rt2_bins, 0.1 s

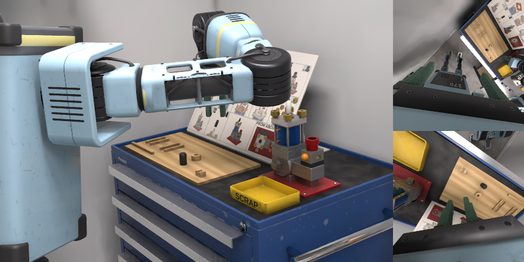R 377 -359 157, 0 -1 -100, -13 99 -1, 25. L 361 -10 478, 0 0 -100, 0 -100 0, 110. Base. Camera -997 -889 558, 88 37 -29, 37 -93 -6

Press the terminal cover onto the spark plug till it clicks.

0 129 141 118 127 128 157 198 128 128 128 128 128 128 0 128 128 128
